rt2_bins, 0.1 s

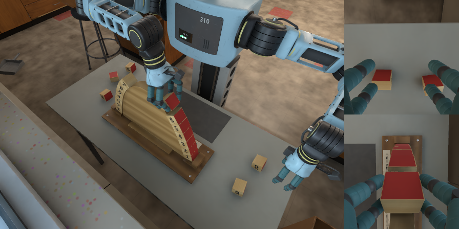R 391 89 1044, -1 30 -95, 100 0 -1, 40, tips 18 -27 130, 19 29 131, -19 28 131, -19 -28 131. L 301 499 890, 0 0 -100, 100 -2 0, 67, tips 18 42 131, 19 -42 131, -19 -42 131, -19 41 131. Base. Camera 715 360 1520, -48 -38 -79, -61 79 -1

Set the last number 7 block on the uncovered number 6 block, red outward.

0 128 129 123 129 127 128 198 128 128 128 128 128 128 128 128 128 128 128 128 128 128 128 128 128 128 101 128 128 128 128 128 128 128 128 128 128 128 128 128 128 128
